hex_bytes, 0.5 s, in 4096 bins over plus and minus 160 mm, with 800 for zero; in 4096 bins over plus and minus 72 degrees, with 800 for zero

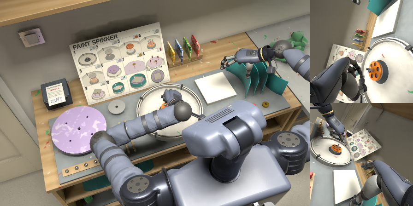R 320 1021 885, -23 97 8, -92 -25 31, 96, tips 15 -12 123, 24 105 124, 6 106 125, -10 40 66, -21 39 60. L 22 1083 750, -43 88 20, -21 12 -97, 4, tips 18 -33 106, 19 -59 108, 6 -45 63, -10 -43 56, -22 -42 51. Base. Camera 1199, -2 82 58, 100 3 0

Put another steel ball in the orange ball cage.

8008008008008008000008008008008008008008008008008008008008008008009F474B9D68347C5838FFF800800800800800800800800800800800800800800800800800800
